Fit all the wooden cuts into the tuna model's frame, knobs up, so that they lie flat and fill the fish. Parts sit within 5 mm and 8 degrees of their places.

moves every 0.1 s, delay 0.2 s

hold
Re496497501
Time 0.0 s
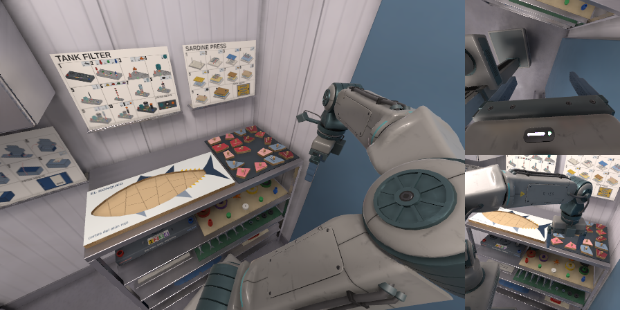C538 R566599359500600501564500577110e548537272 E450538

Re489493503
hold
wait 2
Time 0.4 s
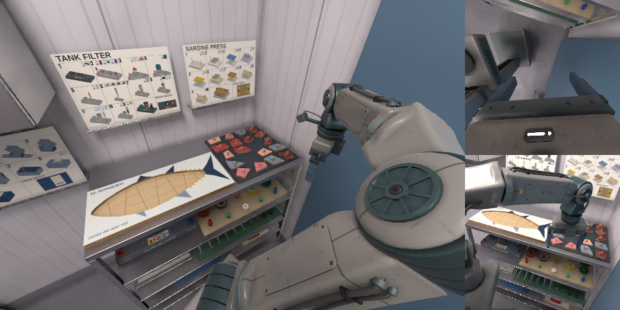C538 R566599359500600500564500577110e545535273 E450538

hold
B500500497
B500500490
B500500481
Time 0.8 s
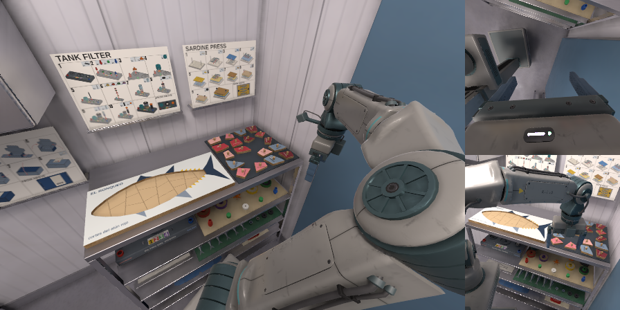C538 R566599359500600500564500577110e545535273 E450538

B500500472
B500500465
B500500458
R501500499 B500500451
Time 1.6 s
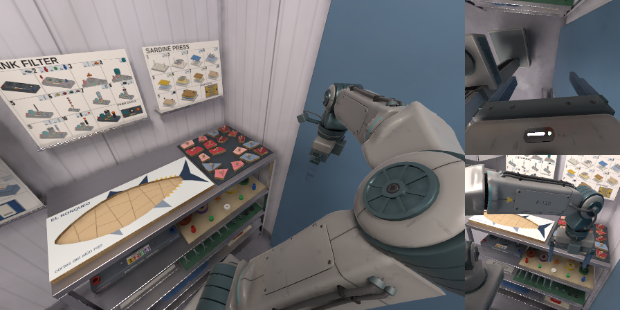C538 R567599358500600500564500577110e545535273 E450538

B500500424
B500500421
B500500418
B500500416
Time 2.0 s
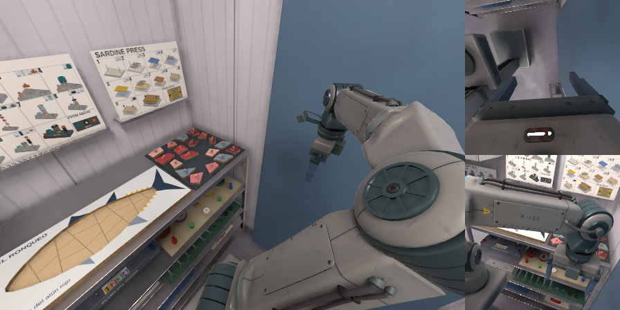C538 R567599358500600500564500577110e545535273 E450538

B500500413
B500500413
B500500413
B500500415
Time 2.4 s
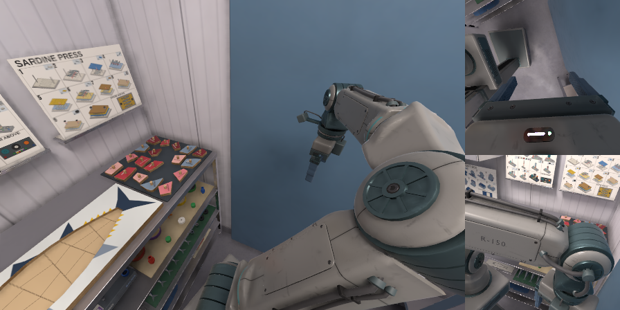C538 R567599358500600500564500577110e545535273 E450538

B500500416
B500500419
B500500422
B500500426
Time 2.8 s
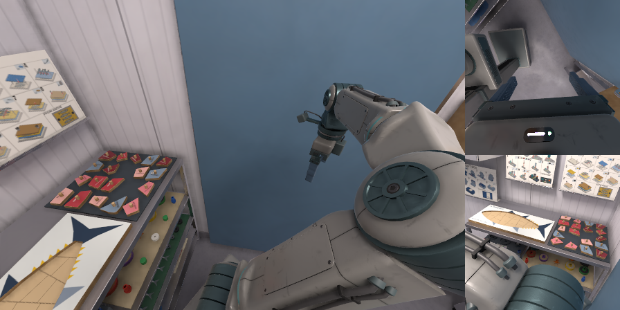C538 R567599358500600500564500577110e545535273 E450538

B500500431
B500500436
B500500442
B500500448
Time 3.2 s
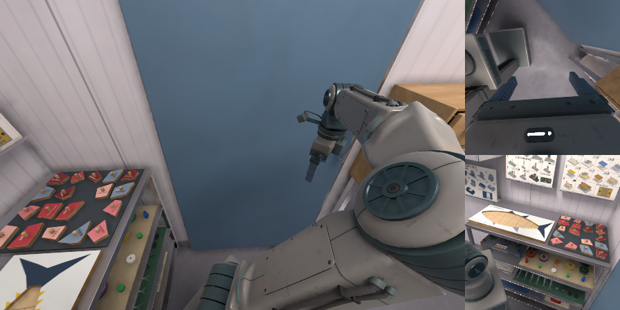C538 R567599358500600500564500577110e545535273 E450538

B500500455
B500500462
B500500470
B500500478
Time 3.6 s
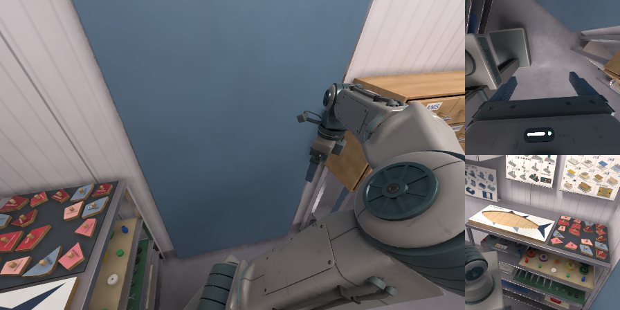C538 R567599358500600500564500577110e545535273 E450538

R499500501 B500500486
B500500493
B501500502
B504500512
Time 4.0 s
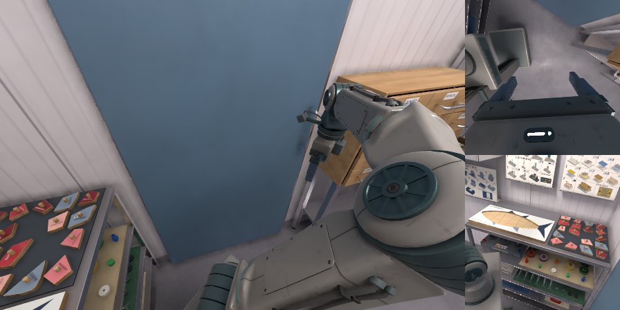C538 R566599359500600500564500577110e545535273 E450538

B508500523
B512500533
R498500501 B515501542
B518501551
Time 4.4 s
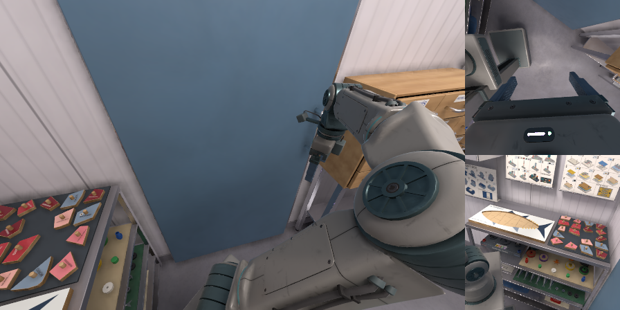C538 R566599359500600501564500577110e545535273 E450538

B520501558
B523502563
B525502570
B527502574
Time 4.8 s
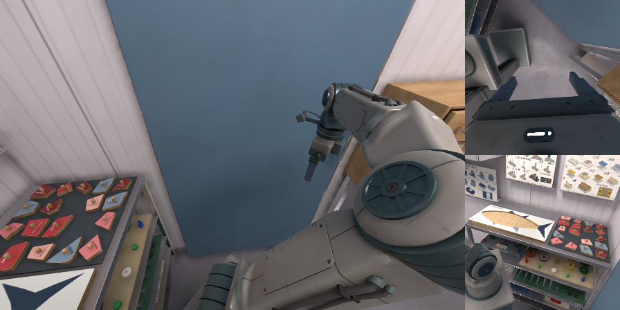C538 R566599359500600501564500577110e545535273 E450538

B528502577
B529502580
B529503583
B530503583
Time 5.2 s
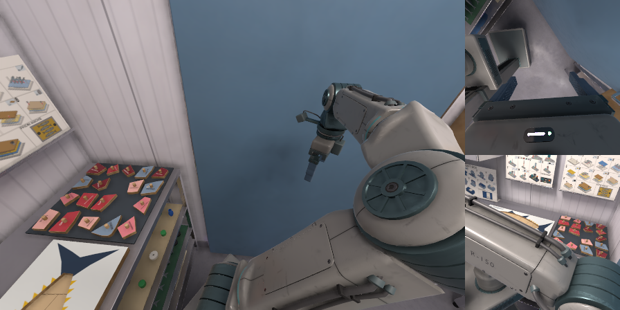C538 R566599359500600500564500577110e545535273 E450538

B530503581
B529502577
B527502574
B525502571
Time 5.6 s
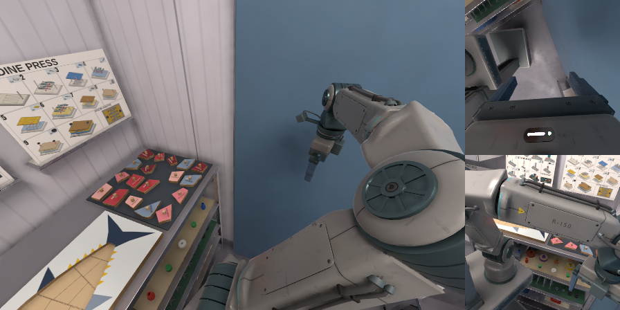C538 R566599359500600500564500577110e545535273 E450538

B524502566
B522502559
B519502551
B515501543
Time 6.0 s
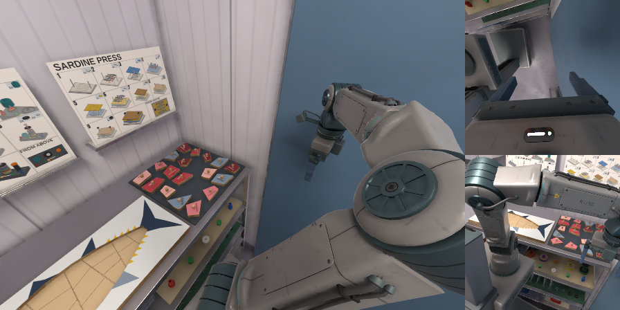C538 R566599359500600500564500577110e545535273 E450538

B512501535
B509501526
B506501517
R501500499 B502501507
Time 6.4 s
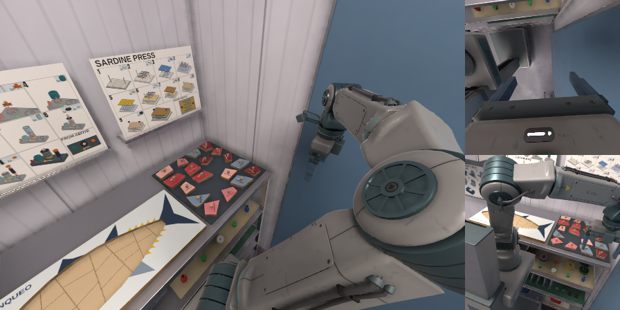C538 R566599359500600500564500577110e545535273 E450538

hold
hold
hold
hold
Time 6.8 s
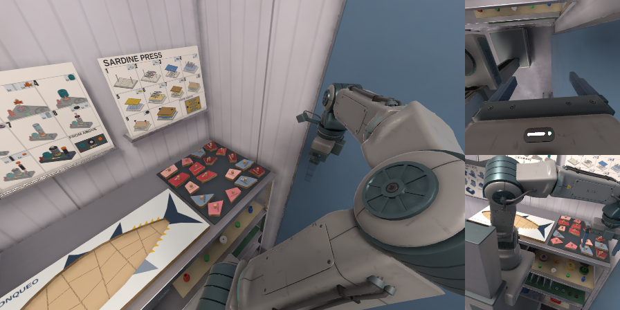C538 R566599358500600500564500577110e545535273 E450538

B500500500 E509503
E533511
R500500500 E566522
E594531
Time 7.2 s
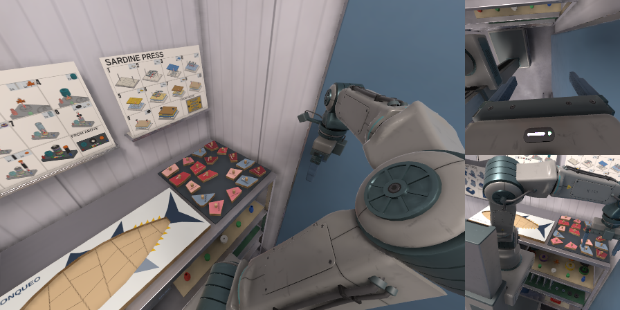C538 R571599356500600500567500574110e547535271 E452538

E606535
E598532
E569523
hold
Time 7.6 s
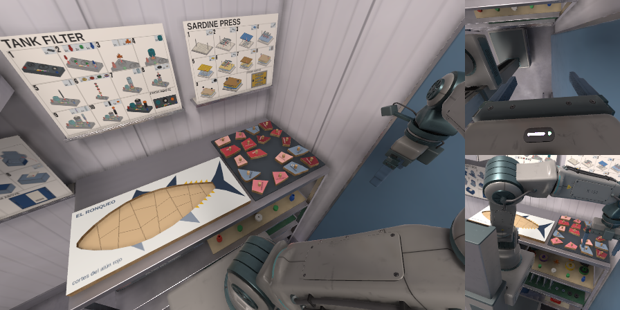C546 R616596319500600501591500542110e560532251 E476546

hold
hold
hold
hold
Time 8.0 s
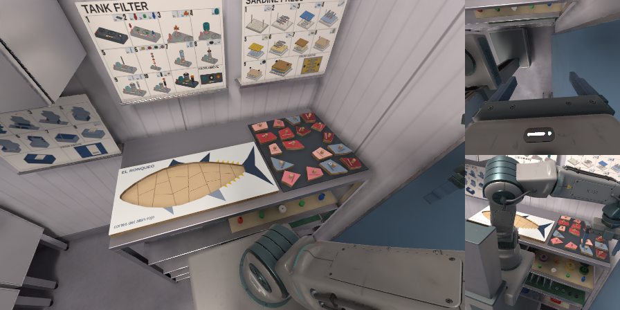C548 R627595304500600501596500530110e562531243 E483549

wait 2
R499499502
R496496507501500499500
R490492517502499497500
R483488527503499496500e483489513
R475485538504498495500e476485520
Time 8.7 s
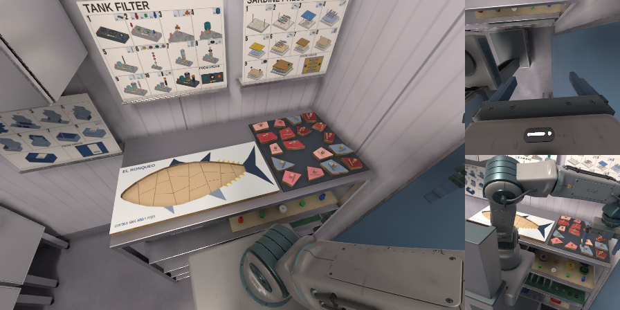C548 R626594306501600502596498530110e560530244 E483549

R468486548504498495500e472484525
R461490555504498495500e470484530
R455497561504497495500e467485535
R449507563503497496500e466487540
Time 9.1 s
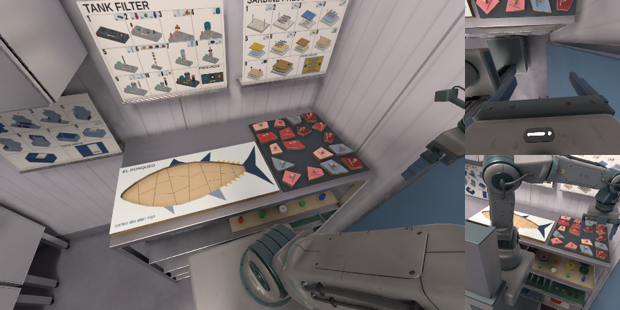C548 R614588323508599507594490532110e549523255 E483549

R444519563502498498500e467490545
R443530561501498500500e469494549
R443541555500499502500
R444550547499500504500
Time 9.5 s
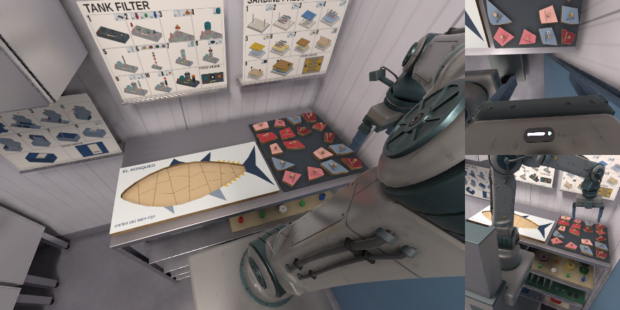C548 R592593349513599510592484535110e535519274 E483549

R447555538497501505500e479506550
R453557529497502505500e485508546
R460556520497504505500e490510541
R465550512497504505500e492510536
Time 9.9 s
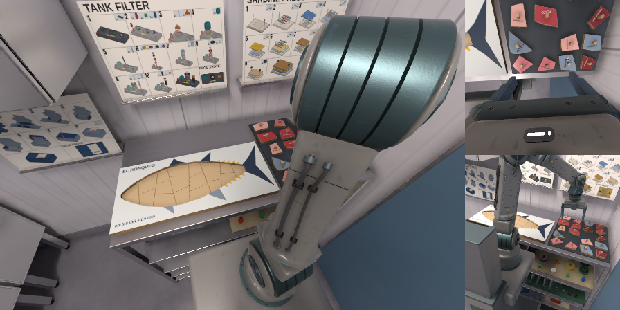C548 R569615368508599506593490534110e526521295 E483549

R471542507497503505500e495510529
R479532503497503504500e497508521
R487520501
R494509500500501501500
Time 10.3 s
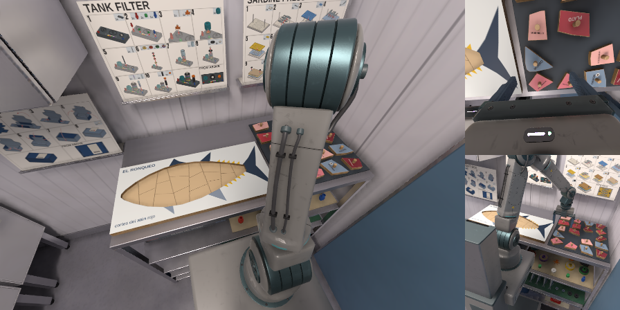C548 R555635373501600501595498530110e523525309 E483549

hold
hold
hold
R500500500
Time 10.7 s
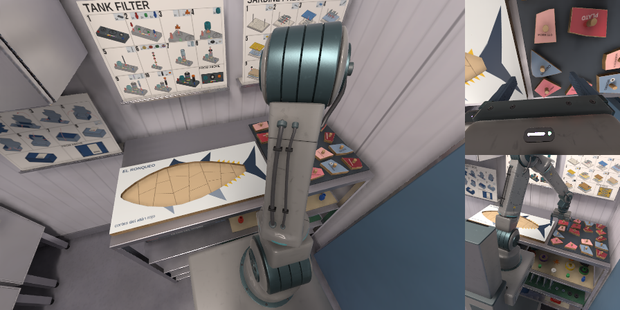C548 R552639373500600500596500528110e522526310 E483549

R500501500500500500460
R500508500500500500460
R499516501500500500460
R499519502500500500460
R499519501500500500465
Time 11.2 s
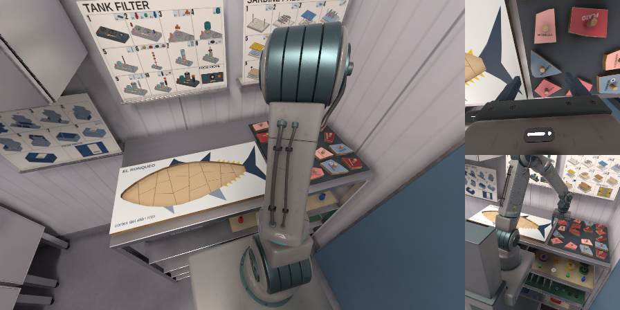C548 R552641373500600500596500528068e522527312 E483549

R499517500
R500515500
R500514500
R500513500
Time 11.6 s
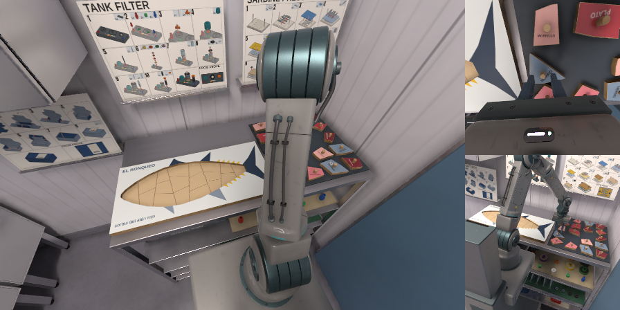C548 R552649373500600500596500528033e522529317 E483549

R500508500
R500503500500500500467
R500501500
hold
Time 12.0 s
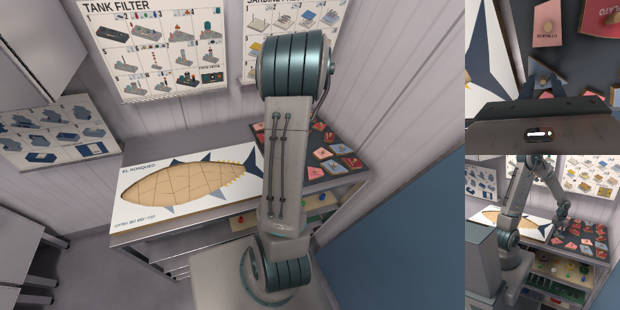C548 R552653373500600500596500528033e522531320 E483549

hold
R500499500
R500491500
R499482500
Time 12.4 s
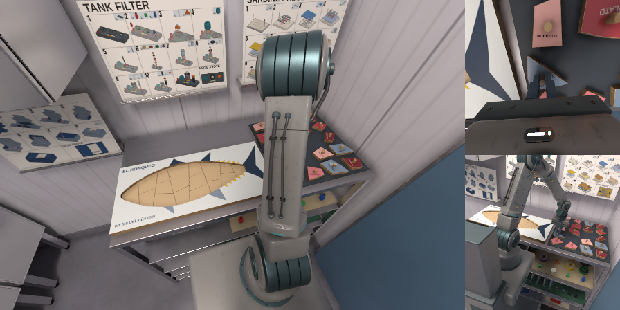C548 R552653373500600500596500528012e522531320 E483549

R495475499
R489473497500502500500
R477475494500504500500
R465480491500505500500
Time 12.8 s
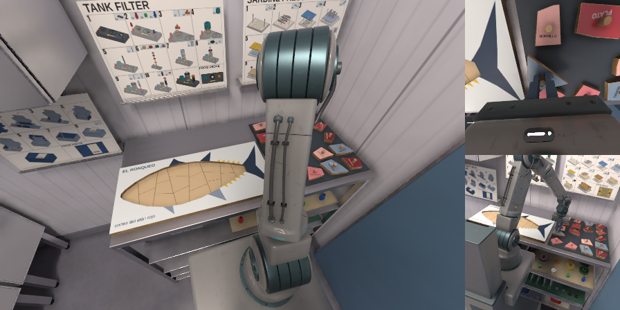C548 R550644373500600500596500527012e522527312 E483549

R452486488500507500500
R442492486499508500500
R438496485499509500500
R437499485500509500500
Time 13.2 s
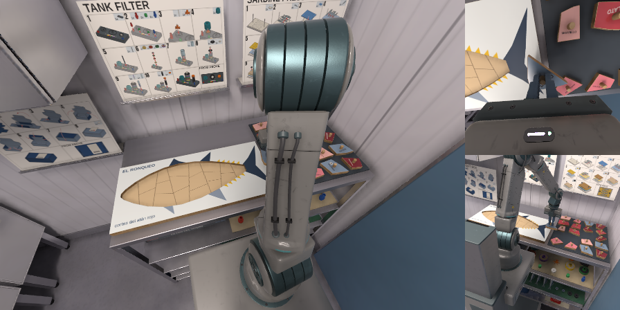C548 R530637368500600500598500518012e518523301 E483549

R438500485500509501500
R438500485500509501500
R438500485500510501500
R437500485500510500500
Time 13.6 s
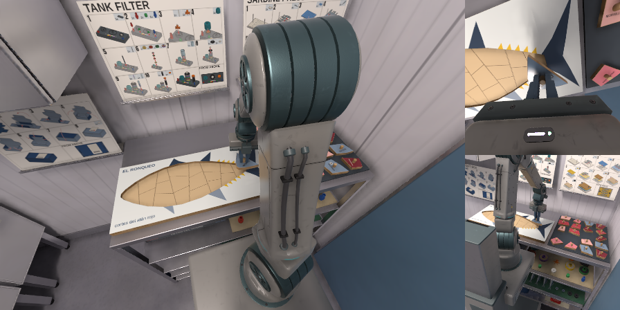C548 R504637361500600500600500504012e514522295 E483549

R437499485500509500500
R437500485500509501500
R438500484500509501500e475504498
R438500485500509501500
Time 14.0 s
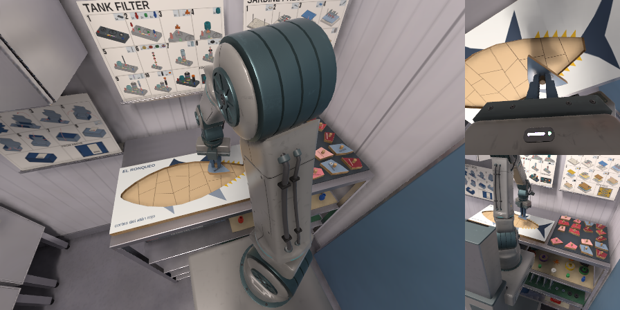C548 R477637355501600500600499491012e507523293 E483549

R437500485500509500500
R438500485500510500500
R438500485500510501500
R438500485500509501500
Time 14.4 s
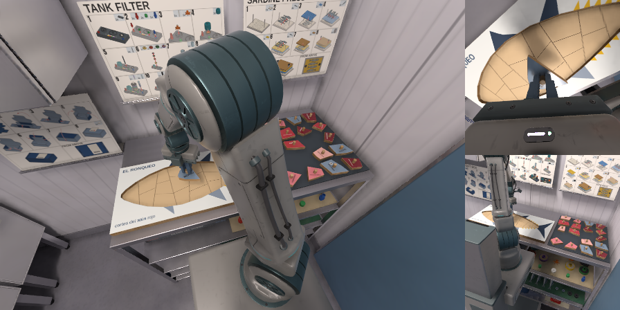C548 R450637348501600500597499477012e494526293 E483549

R438500485500509501500
R439500485500509501500
R444502486500508500500
R451505488500507500500
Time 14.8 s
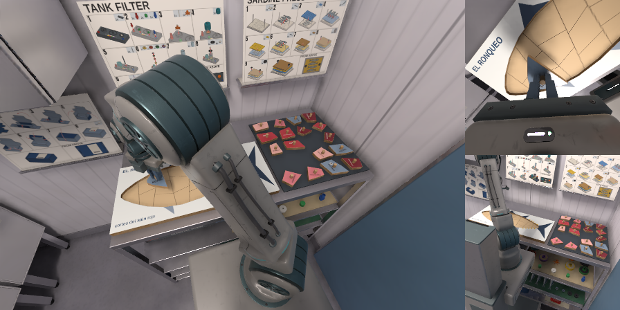C548 R424637341500600500593500464012e481532292 E483549

R461509491500505501500
R471512493501504501500
R482513496
R489512497500502500500
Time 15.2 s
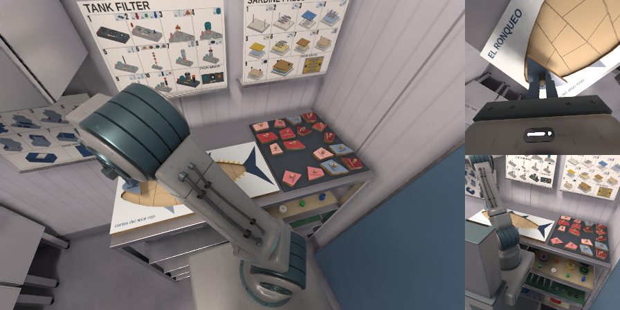C548 R407641337500600500590500456012e469540292 E483549

R495507499
hold
hold
hold
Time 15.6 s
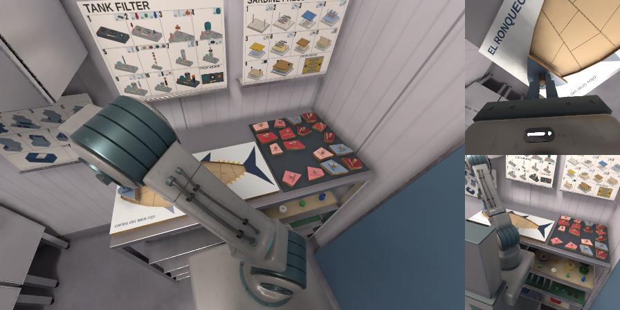C548 R404644336500600500589500454012e466542292 E483549

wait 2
R500507501
R500514501500501500500
R500515501
R500511500e495505498
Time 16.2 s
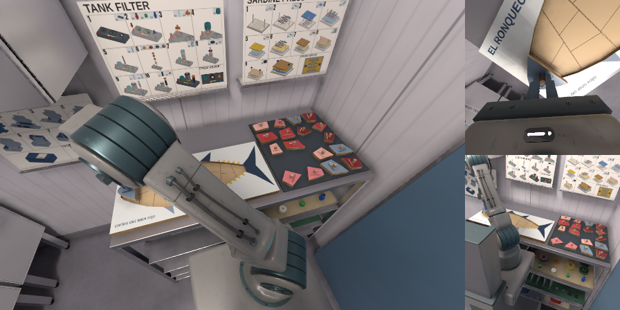C548 R403646336500600500589500454012e465543293 E483549

R499509499
R497507498
R497505499
R499503500
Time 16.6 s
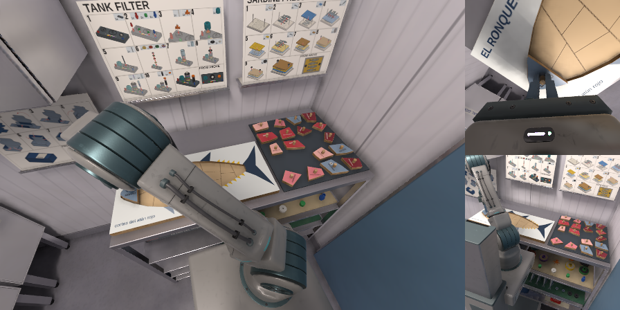C548 R403651336500600500589500453012e463545292 E483549

hold
hold
hold
R500500500500500501521
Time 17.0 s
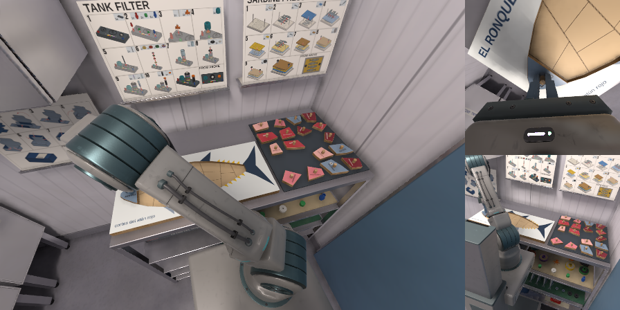C548 R403652336500600500589500454012e462545293 E483549

hold
R500500500500500500500
hold
R500496500
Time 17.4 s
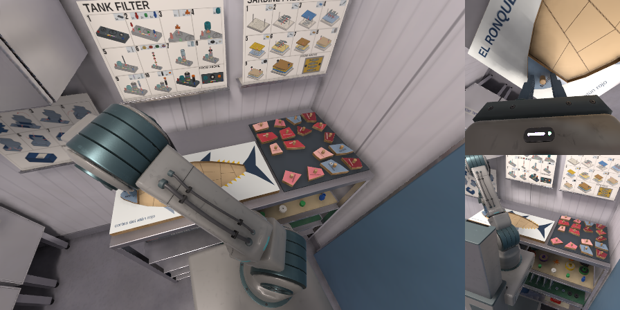C548 R403652336500600500589500454033e462545293 E483549

R500488500
R504482500
R511482501
R521486503
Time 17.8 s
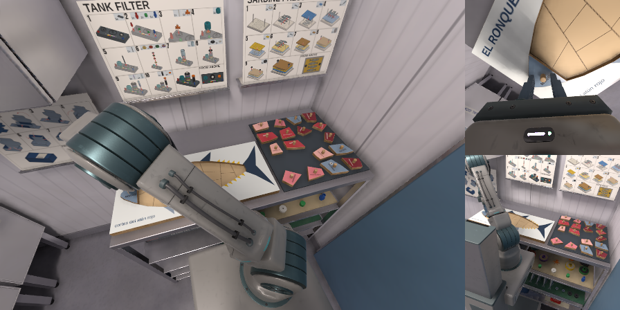C548 R403648336500600500589500454033e464544292 E483549

R533490506
R546494508
R557497510
R563499510500501500500
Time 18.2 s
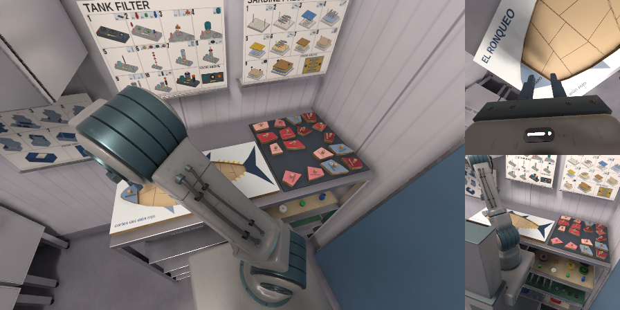C548 R416644338500600500589500454033e474536292 E483549

R564500510
R564500510
R564499510
R564499510
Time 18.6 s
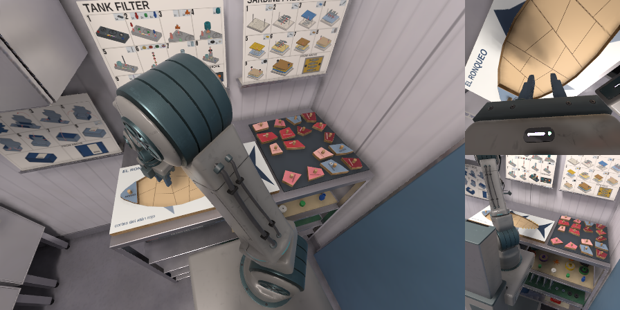C548 R443643343499600500588501453033e488528292 E483549

R564500510
R563500510
R563500510
R564500510
